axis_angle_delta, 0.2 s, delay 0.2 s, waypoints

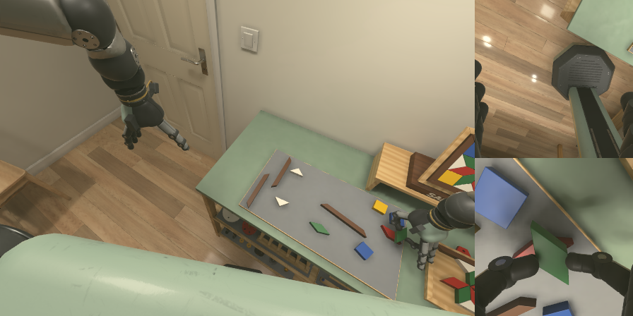R 379 -506 53, -3 -1 -100, -88 -47 3, 22, tips 0 -22 129, 23 87 142, 0 18 131, -23 91 138. L 426 287 321, 0 0 -100, 0 -100 0, 126, tips 0 76 145, 23 -74 147, 0 -74 147, -23 -74 147. Base. Camera 126 11 732, 57 10 -82, 17 -99 0

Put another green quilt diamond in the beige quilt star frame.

right position: -5.7 -8.1 0.0; rotation: 0.00 0.03 -1.00 36.4; gripper: 0.9; thumb: 0.0 0.3 -0.2; index: 0.0 0.5 -0.4; middle: 0.0 -0.6 -0.2; ring: 0.0 0.0 0.0
left position: 0.0 0.0 0.0
base: 0.0 0.0 0.0
